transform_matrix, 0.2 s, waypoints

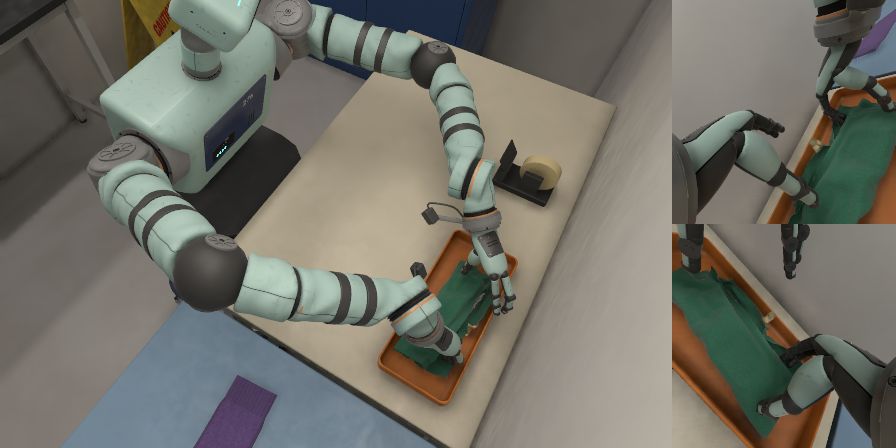R 650 -141 31, -24 8 -97, 97 10 -23, 60, tips 13 3 104, 18 75 106, 3 75 105. L 686 -25 89, 15 -22 -96, -82 52 -24, 81, tips 13 11 103, 18 -87 105, 3 -90 105. Base. Camera 654 -457 883, -28 44 -85, 85 52 -1
right matrix: -0.079 0.967 -0.241 0.650 0.992 0.100 0.075 -0.141 0.097 -0.234 -0.967 0.031; gripper: 0.060; thumb: 0.013 0.003 0.104; index: 0.018 0.075 0.106; middle: 0.003 0.075 0.105
left matrix: -0.554 -0.819 0.149 0.686 -0.826 0.519 -0.219 -0.025 0.102 -0.245 -0.964 0.089; gripper: 0.081; thumb: 0.013 0.011 0.103; index: 0.018 -0.087 0.105; middle: 0.003 -0.090 0.105
base: 0.000 0.000 0.000

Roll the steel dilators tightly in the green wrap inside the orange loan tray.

right matrix: -0.073 0.969 -0.235 0.651 0.991 0.097 0.092 -0.141 0.112 -0.227 -0.968 0.031; gripper: 0.059; middle: 0.003 0.076 0.105
left matrix: -0.500 -0.862 0.084 0.680 -0.853 0.473 -0.219 -0.021 0.149 -0.182 -0.972 0.089; index: 0.019 -0.089 0.105
